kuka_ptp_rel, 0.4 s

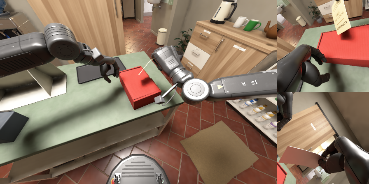R joints 126 47 -122 134 -19 -63 98, 542 -73 222, 89 19 -42, 30 47 83, 0, tips 15 41 123, 17 50 125, 6 45 63, -10 43 56, -22 42 50. L joints 117 50 -93 113 87 -61 38, 508 122 138, -6 -9 -99, -86 50 0, 31, tips 15 -24 124, 24 -70 125, 6 -70 125, -10 -40 66, -21 -39 60. Torso joints 169. Base. Head 0 40. Camera 169 -1 443, 63 -1 -78, -1 -100 0

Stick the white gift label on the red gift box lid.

R: PTP_REL {A1 -0.62, A2 -6.99, A3 -0.88, A4 0.17, A5 -3.19, A6 -4.07, A7 -6.20}
R: GRIP(0.6)
L: PTP_REL {A1 -0.93, A2 -1.25, A3 -0.41, A4 -0.33, A5 -1.54, A6 0.73, A7 1.19}
L: GRIP(31.2)
